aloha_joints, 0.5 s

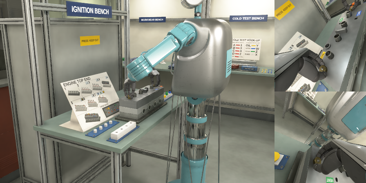R joints 79 35 -105 81 117 -81 -117, 373 -188 153, 0 -1 -100, -92 39 0, 19, tips 14 28 124, 24 63 125, 6 62 125. L joints 38 58 -68 127 28 -58 46, 374 182 153, 0 1 -100, -89 46 1, 18, tips 15 -30 124, 25 -63 126, 6 -64 125. Torso joints 450. Base. Camera -383 1492 572, 46 -85 -25, -88 -47 0
[0.664, 1.008, -1.188, 2.211, 0.482, -1.014, 0.795, 0.19, 0.015, -0.030, 0.124, 0.025, -0.063, 0.126, 0.006, -0.064, 0.125, 1.380, 0.604, -1.829, 1.421, 2.044, -1.416, -2.039, 0.20, 0.014, 0.028, 0.124, 0.024, 0.063, 0.125, 0.006, 0.062, 0.125, 0.450, 0.000, 0.000, 0.000]

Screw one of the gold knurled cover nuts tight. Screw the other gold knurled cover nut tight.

[1.094, 1.039, -1.562, 1.935, 1.490, -0.685, -0.551, 0.04, 0.016, -0.040, 0.121, 0.023, -0.057, 0.124, 0.006, -0.060, 0.123, 1.355, 0.879, -1.831, 1.689, 2.040, -0.903, -1.389, 0.05, 0.016, 0.038, 0.122, 0.023, 0.058, 0.124, 0.006, 0.059, 0.123, 0.451, 0.000, 0.000, 0.000]
